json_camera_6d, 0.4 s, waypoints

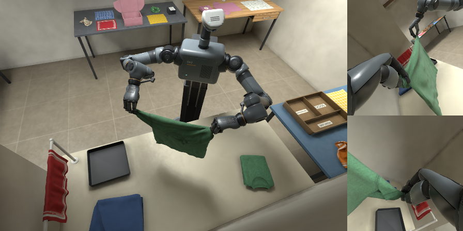R -215 -26 927, -11 81 57, -18 55 -82, 0, tips 14 39 123, 24 50 125, 6 50 126, -13 48 121. L 199 75 872, -37 57 73, 92 13 37, 0, tips 6 -54 116, 23 -35 115, 6 -46 64, -14 -43 56. Base. Camera 1252, 4 -59 -81
{"right": {"position": [-0.215, -0.026, 0.927], "rotation": [0.977, 0.193, -0.089, -0.182, 0.549, -0.816], "gripper": 0.000, "thumb": [0.014, 0.039, 0.123], "index": [0.024, 0.050, 0.125], "middle": [0.006, 0.050, 0.126], "ring": [-0.013, 0.048, 0.121]}, "left": {"position": [0.199, 0.075, 0.872], "rotation": [-0.122, -0.809, 0.575, 0.920, 0.125, 0.372], "gripper": 0.000, "thumb": [0.006, -0.054, 0.116], "index": [0.023, -0.035, 0.115], "middle": [0.006, -0.046, 0.064], "ring": [-0.014, -0.043, 0.056]}, "base": [0.000, 0.000, 0.000]}

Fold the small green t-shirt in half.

{"right": {"position": [-0.214, -0.026, 0.928], "rotation": [0.977, 0.193, -0.089, -0.182, 0.547, -0.817], "gripper": 0.000, "thumb": [0.023, 0.080, 0.100], "index": [0.022, 0.024, 0.111], "middle": [0.006, 0.036, 0.117], "ring": [-0.013, 0.047, 0.121]}, "left": {"position": [0.200, 0.074, 0.872], "rotation": [-0.122, -0.809, 0.575, 0.920, 0.126, 0.372], "gripper": 0.000, "thumb": [0.020, -0.073, 0.105], "index": [0.022, -0.023, 0.105], "middle": [0.006, -0.045, 0.064], "ring": [-0.013, -0.043, 0.057]}, "base": [0.000, 0.000, 0.000]}
